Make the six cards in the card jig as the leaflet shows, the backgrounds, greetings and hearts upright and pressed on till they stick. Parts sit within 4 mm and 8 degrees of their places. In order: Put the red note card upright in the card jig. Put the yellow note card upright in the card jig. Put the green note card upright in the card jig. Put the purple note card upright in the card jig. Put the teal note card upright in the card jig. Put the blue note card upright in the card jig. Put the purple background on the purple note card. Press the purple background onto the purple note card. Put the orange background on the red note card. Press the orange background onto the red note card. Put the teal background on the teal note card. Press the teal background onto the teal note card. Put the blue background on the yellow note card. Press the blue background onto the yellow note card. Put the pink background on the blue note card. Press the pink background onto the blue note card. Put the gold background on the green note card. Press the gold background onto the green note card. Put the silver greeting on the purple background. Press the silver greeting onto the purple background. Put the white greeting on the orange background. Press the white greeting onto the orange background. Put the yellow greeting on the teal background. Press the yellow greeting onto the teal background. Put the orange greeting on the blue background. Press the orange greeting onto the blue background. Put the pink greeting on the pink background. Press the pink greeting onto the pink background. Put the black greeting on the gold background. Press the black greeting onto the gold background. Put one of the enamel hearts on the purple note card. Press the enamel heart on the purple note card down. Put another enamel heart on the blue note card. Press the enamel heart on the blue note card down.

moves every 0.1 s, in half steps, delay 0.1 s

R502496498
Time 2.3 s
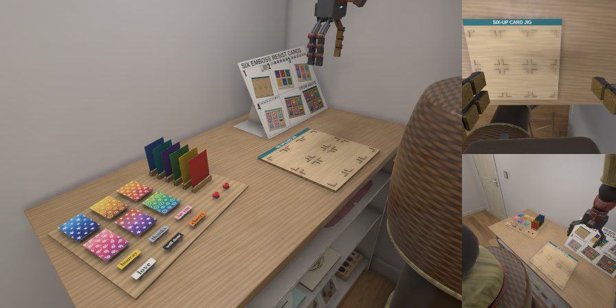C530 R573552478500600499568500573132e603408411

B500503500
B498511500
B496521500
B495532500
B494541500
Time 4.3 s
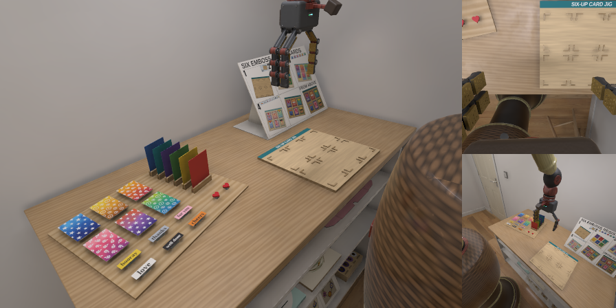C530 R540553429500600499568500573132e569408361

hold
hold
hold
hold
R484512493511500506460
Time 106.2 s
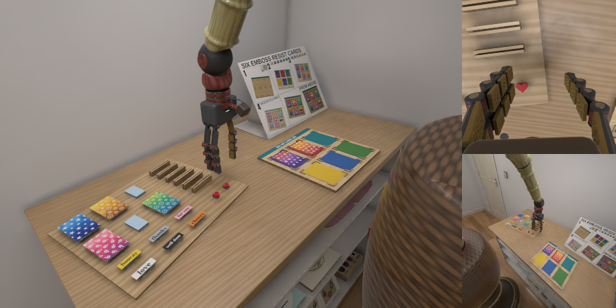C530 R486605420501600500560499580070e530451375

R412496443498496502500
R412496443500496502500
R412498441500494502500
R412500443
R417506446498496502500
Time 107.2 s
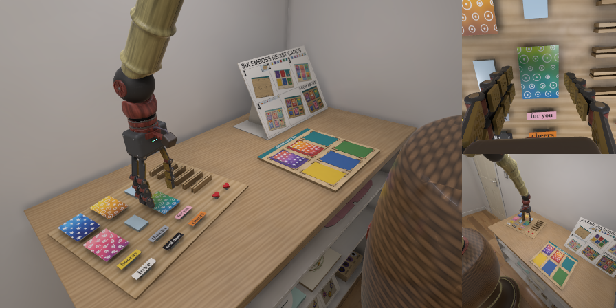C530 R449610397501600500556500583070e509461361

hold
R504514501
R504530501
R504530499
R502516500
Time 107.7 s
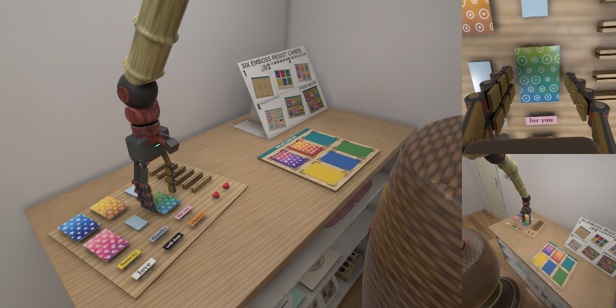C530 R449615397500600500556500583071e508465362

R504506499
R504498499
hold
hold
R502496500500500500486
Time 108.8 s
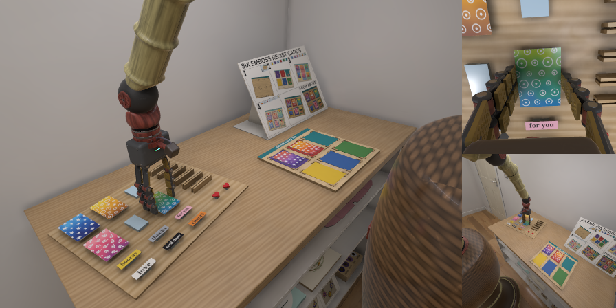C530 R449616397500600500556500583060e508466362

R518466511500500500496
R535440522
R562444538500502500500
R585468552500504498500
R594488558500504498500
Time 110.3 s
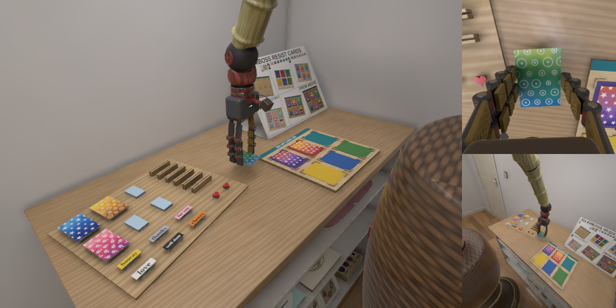C530 R510606437499600499564501577059e544451386

R592498558502504498500
R592496560502504498500
R592496558500504498500
R592496556500504498500
R592498558502506500500
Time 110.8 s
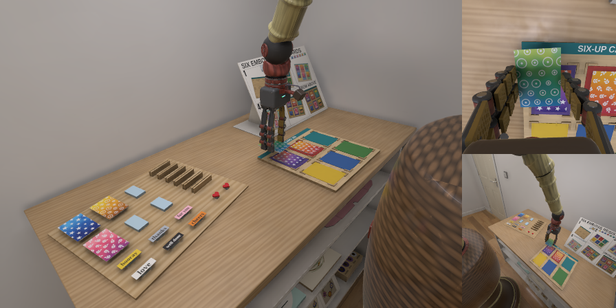C530 R535606453500600498567501574059e558452395

R592496558502506500500
R591496555502504498500
R590494557502504498500
R590496557502504498500
R590500557502504500500
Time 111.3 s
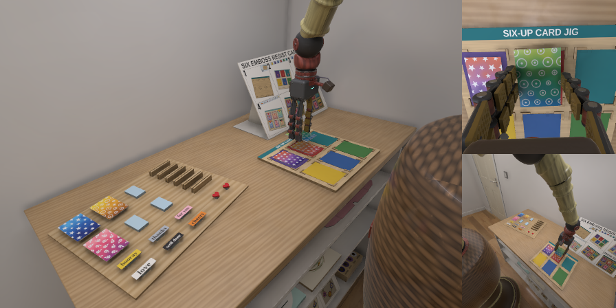C530 R560606470500600499570501571059e573456403

R587508553502504500500
R573522544
R553532533
R527522515502500498500
Re501538492
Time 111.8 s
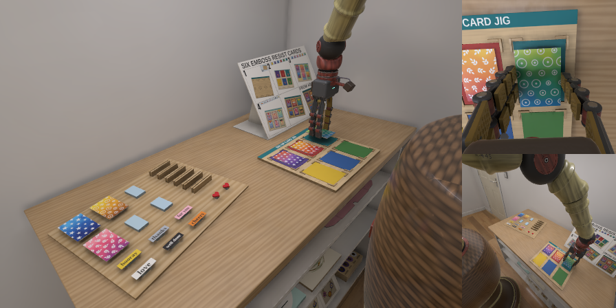C530 R577613481500600498572501570059e583466410

hold
R499494494
R499500496
R499512496
R497520496502500502500
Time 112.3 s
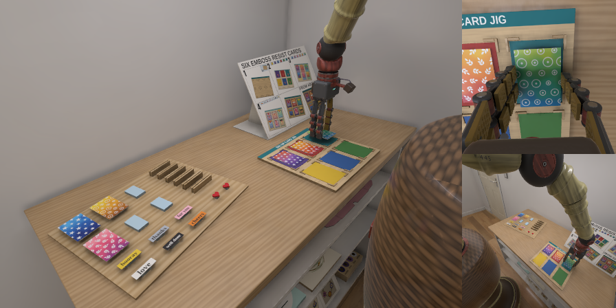C530 R576613480500600499572500570059e582467409

R497518496
R499508496
R499502496
hold
hold
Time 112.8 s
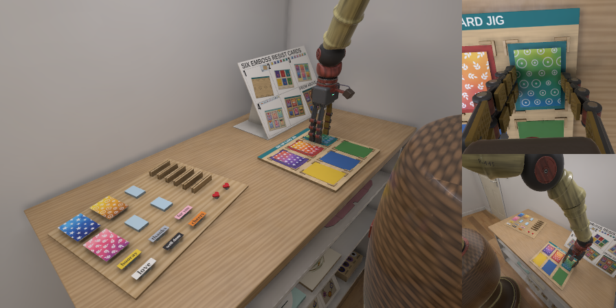C530 R576617480500600500571500570059e582469410

R501498496500500500510
hold
hold
hold
hold
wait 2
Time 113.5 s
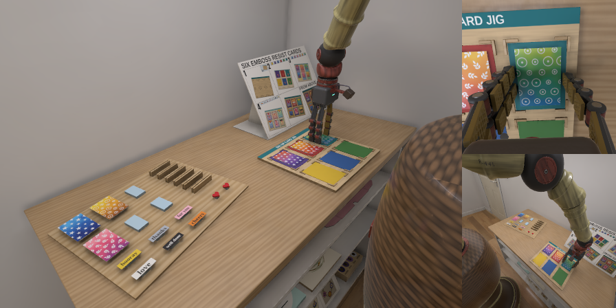C530 R576617480500600500571500570070e583469410

hold
R500490498
R500480498
R515480514
R544490541
R551500548498500500500
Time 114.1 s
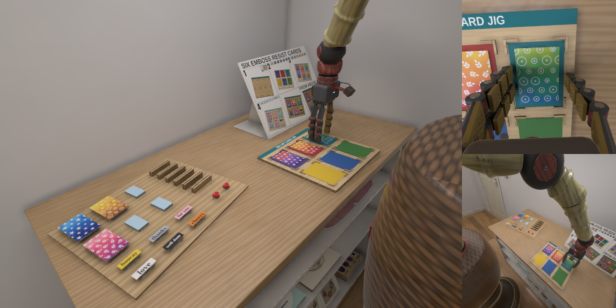C530 R578614482500600500571500570070e585470411

R529506527
R507508503
R497508492502500498500
R496506491
hold
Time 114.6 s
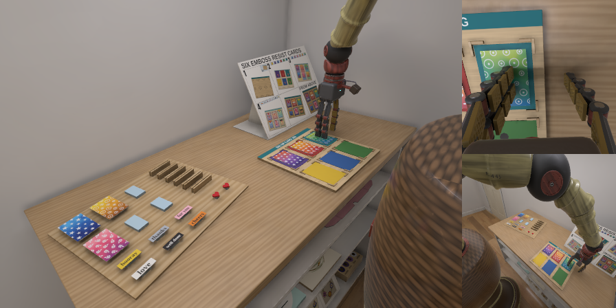C530 R584616488500600499571501570070e587474413

R501506496
hold
hold
R499496494
R497480492
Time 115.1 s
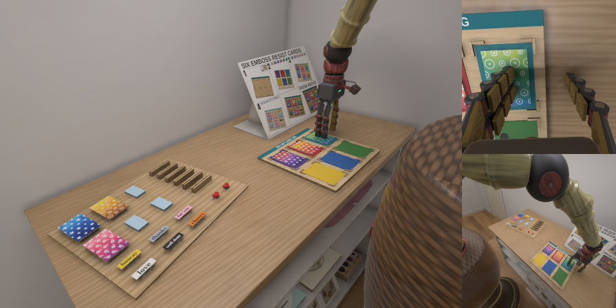C530 R584617488499600499571501570070e587474413

R481452485
R463428476
R438440459
R417466444500498500500
R408488440
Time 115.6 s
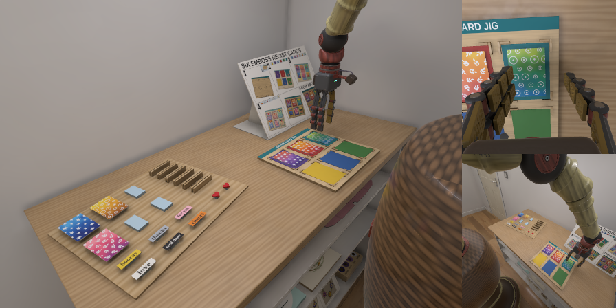C530 R574605482500600500571500570070e580460407

R408494444500496500500
R410498441
R408496442498496502500
R408496440498496502500
R408496440
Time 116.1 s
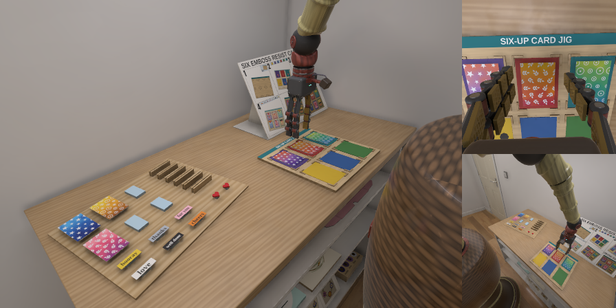C530 R549605466501600499569500572070e565455400

R408496442500496500500
R408496442
R408496440498496502500
R408496440498496502500
R410498439500496502500
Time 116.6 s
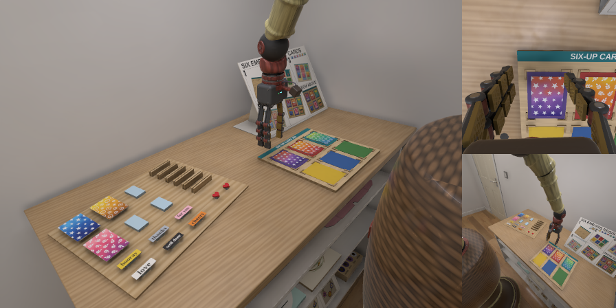C530 R524605451501600500567500575070e551452392

R410496439500496502500
R408496442
R406496442498496502500
R408496442
R410496441500496502500
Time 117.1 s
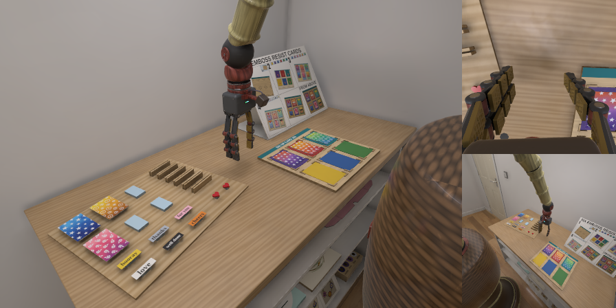C530 R499605435501600500564500577070e536452383

R410496441
R410498439498496500500
R410496441498496500500
R408496444500496502500
R410496443
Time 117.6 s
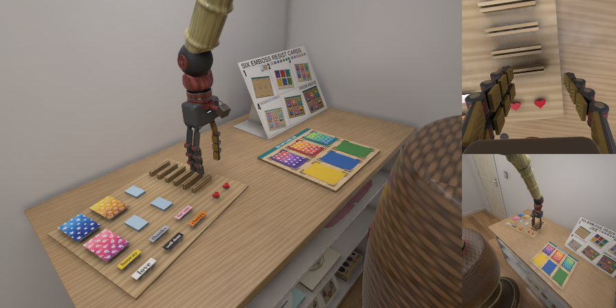C530 R474605420501600500562499579070e522454373

R412496441498496502500
R412496441498496502500
R410496443498496502500
R410496443
R410496443500496502500
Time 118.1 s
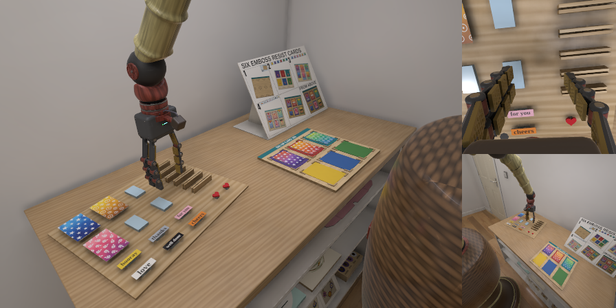C530 R449605404501600500559500581070e509460363

R412496443500496502500
R412496443500496502500
R410494443498496502500
R412496443
R412500443500498502500
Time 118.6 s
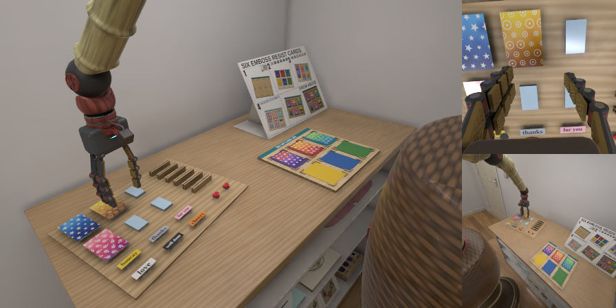C530 R424605389501600500557500582070e498470354

R415506444500498502500
R429518454
R449526465
R476518482
R495502495
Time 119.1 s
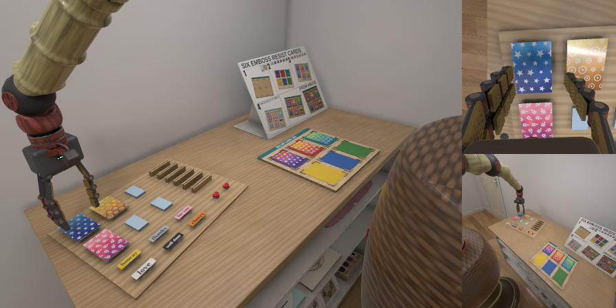C530 R404610376501600500556499583070e489484347

Re504542501
R506496501
hold
hold
hold
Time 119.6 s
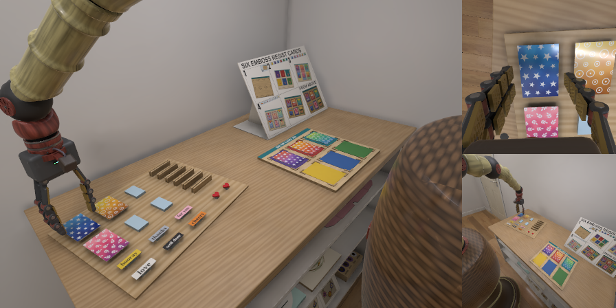C530 R404610376500600500556500583070e490485347

hold
R504494501
hold
Re500540500
R502494500
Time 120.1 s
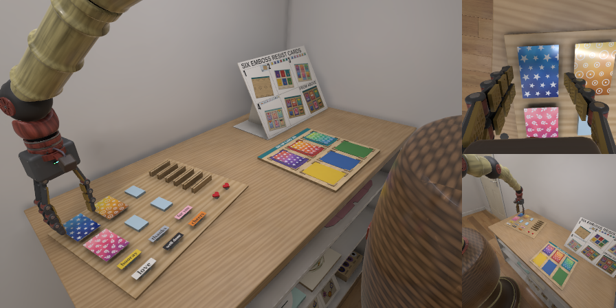C530 R404610377500600500556500583070e490485347

hold
R504506499
R504524501
R504532501
R502524500500500500500
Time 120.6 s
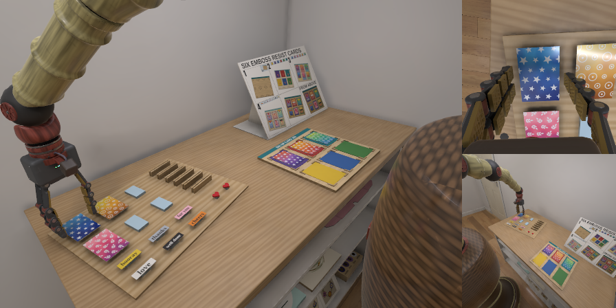C530 R404615377500600500556500583070e490490347

R504510499
R506500499
hold
hold
hold
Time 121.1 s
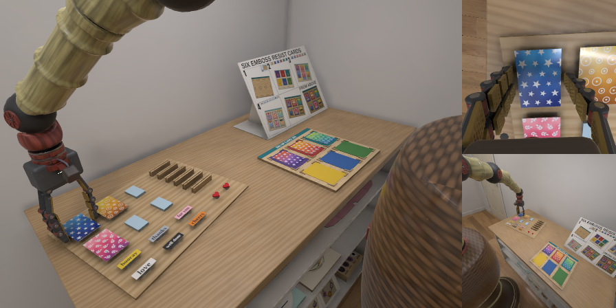C530 R404616377500600500556500583070e489491347

hold
hold
hold
R506496499
hold
hold
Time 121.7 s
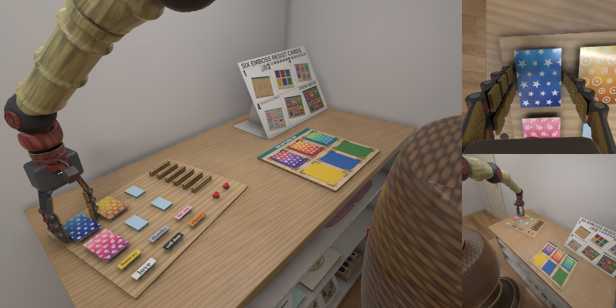C530 R404617377500600500556500583070e489491347

hold
R504494499500500500487
hold
hold
R504496499
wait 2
R513478502e505510503
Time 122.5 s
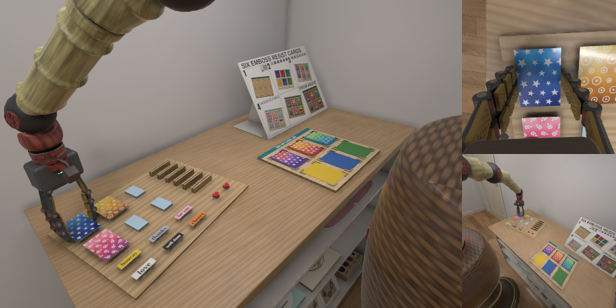C530 R404616377501600500556500583060e489491347

R528448507500500500496
R554434517
R586450525498502500500
R605476530498504498500
R608490533500506498500
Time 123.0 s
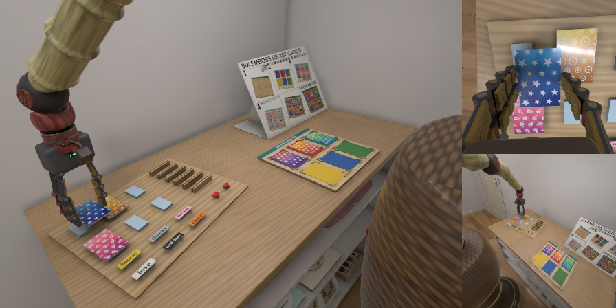C530 R418606381499600500557501582059e499472350

R605496532
R607498531500504498500
R607496531500504498500
R609496531500504498500
R610496533500504498500
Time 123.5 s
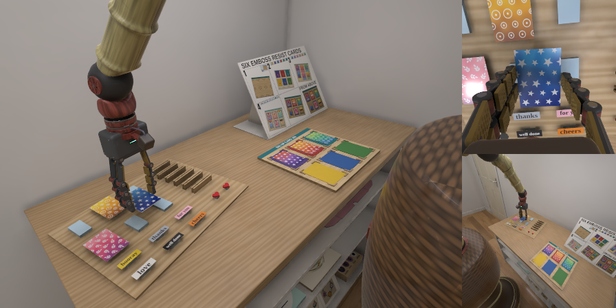C530 R446606389500600499560501580059e512459356

R608498533500506498500
R608498533
R609498531502504498500
R609496531502504500500
R607496531500506500500
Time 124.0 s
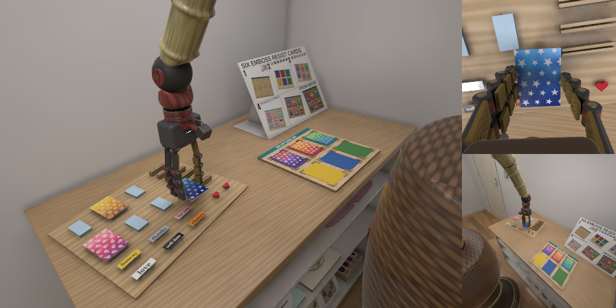C530 R475606398500600499563500577059e526450362

R608496533500506498500
R608498533
R610498533502504498500
R610498533
R609496531500504498500
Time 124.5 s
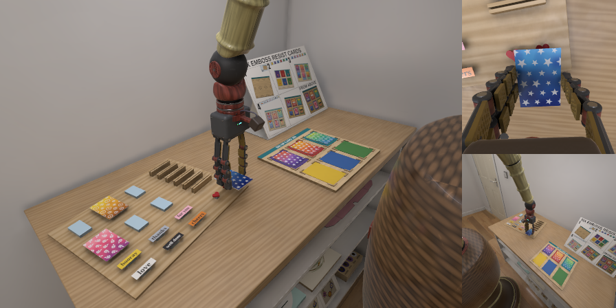C530 R503606407500600499567501575059e541445369

R608496533500506498500
R608498533
R608498533502504498500
R607498531502506498500
R607498531
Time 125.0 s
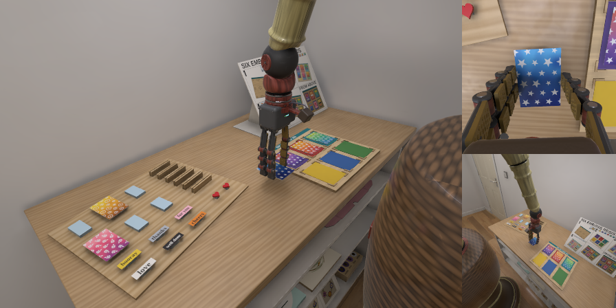C530 R532606415500600499569501572059e557442376

R607498531500504498500
R607504531500504498500
R596516527
R577530521
R549530513
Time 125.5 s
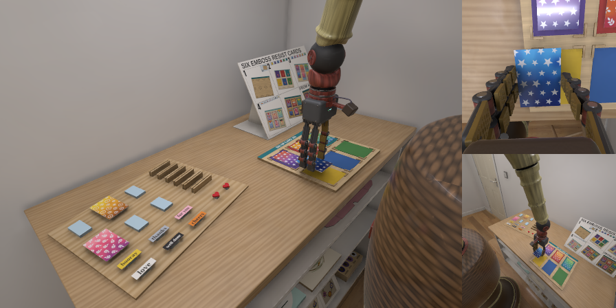C530 R559608423499600498572502570059e572444383

R520514507
hold
hold
hold
R502498498
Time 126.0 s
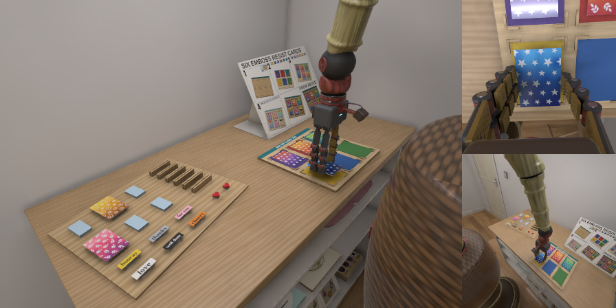C530 R563612425501600499572500570059e573446385

hold
R500498498
R497498496
hold
hold
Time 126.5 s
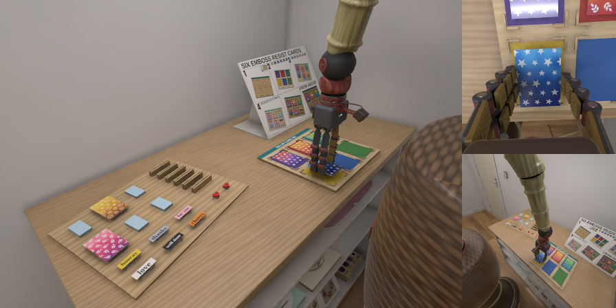C530 R563612425500600499572501570059e573446385

hold
R504510497502500502500
R504522497
R503522495
R502512498
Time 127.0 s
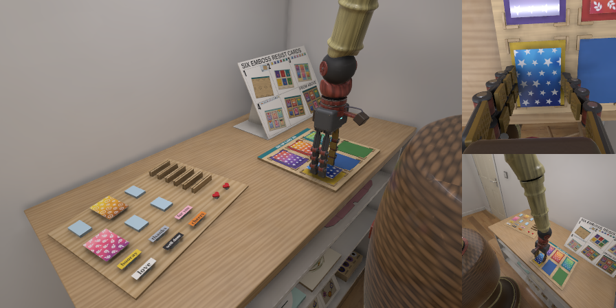C530 R564616424500600499572501570059e573449386

hold
hold
R500500498500500500511
hold
hold
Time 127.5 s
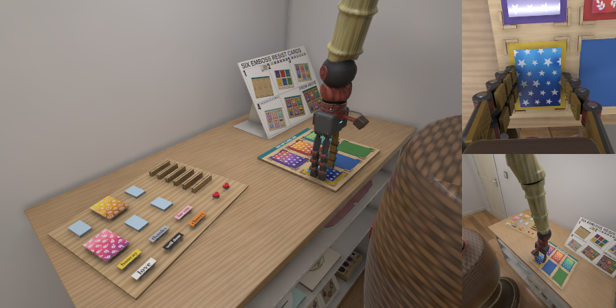C530 R564616424500600499572501570059e573450387

hold
hold
hold
hold
hold
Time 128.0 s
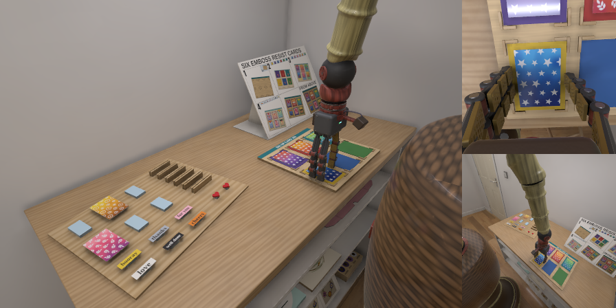C530 R564617425500600499572501570070e573450387

R501492496
R501482496
R517482513
R544490541
R549500546
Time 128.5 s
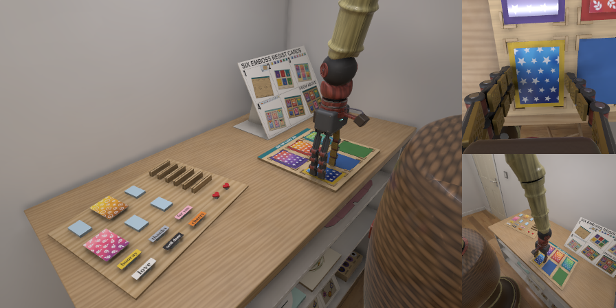C530 R566615427500600500572500570071e576449388

R527506526500500498500
R507510503500500498500
R497510492
R499508492
R499508494
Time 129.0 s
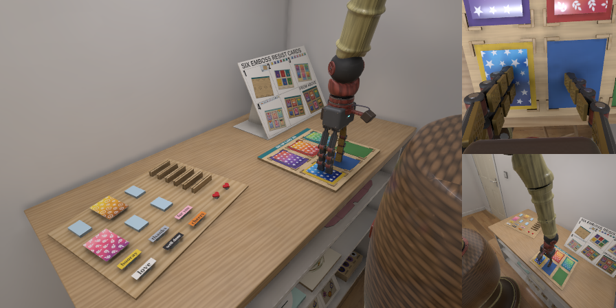C530 R571616432500600499572501570071e578451390

R501508496
hold
hold
R502496498
R497480496
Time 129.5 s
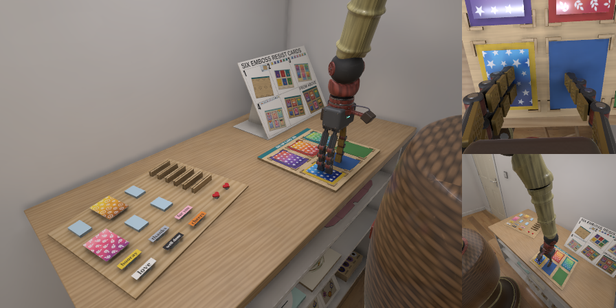C530 R571616432499600498572502570071e579452390

R481454487e485468472
R461432477e476456456
R434444463502498500500e462464458
R414470455500496500500e448480471
R404488454498496500500
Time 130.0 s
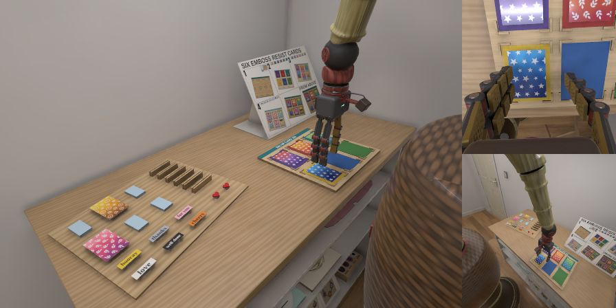C530 R561605426500600500571500571071e571442380

R402496455498496500500
R404500452500496502500
R403498449500494502500
R403496449
R404496450498496502500
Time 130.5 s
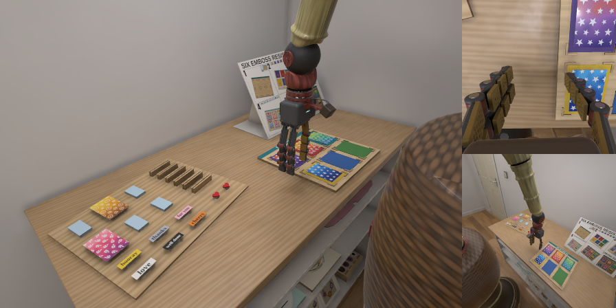C530 R535605414501600500568499574071e555441373

R402498451498496502500
R402500451498496502500
R404498452498496502500
R404498452498494502500
R404498452
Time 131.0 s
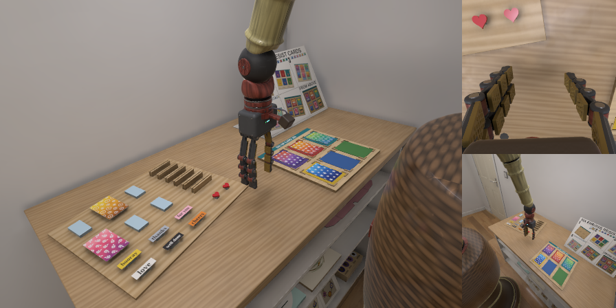C530 R509605402501600500565499576071e540443365

R404498452498496502500
R404498452498496502500
R404496452498494502500
R406498452
R404498454501496504500
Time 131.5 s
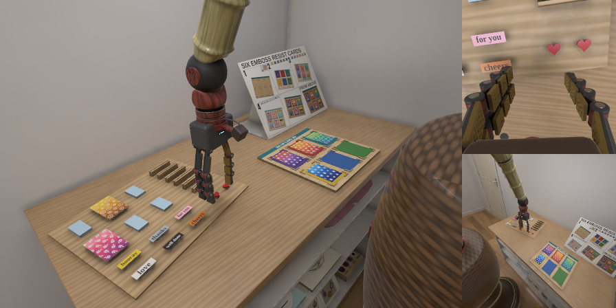C530 R483605389501600500561499579071e526446356

R406498454500496502500
R406496454498494502500
R406496454
R406496454498496502500
R408496452498496502500
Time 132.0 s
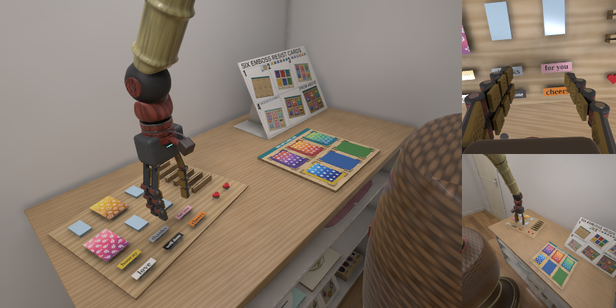C530 R457605377501600500559499581071e513453348

R408498452498496502500
R408500454500496502500
R411504455
R426518463
R446526473
